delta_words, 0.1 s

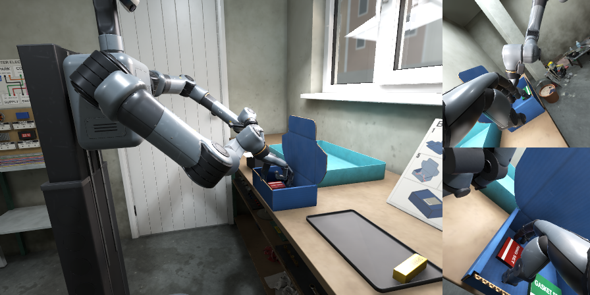R 193 368 884, 0 100 -1, 99 0 15, 75, tips 17 1 124, 28 93 125, 6 93 124, -13 40 64. L 129 266 1005, 5 91 -42, -15 42 89, 33, tips 16 -22 124, 26 -72 125, 6 -72 125, -13 -40 67. Base. Camera 1192, -1 23 97, 100 6 0

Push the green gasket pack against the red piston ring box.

R up 15 open 3t500498500i500500500m500501500r500500502 Lt500500500i500500500r500500500 B500500500
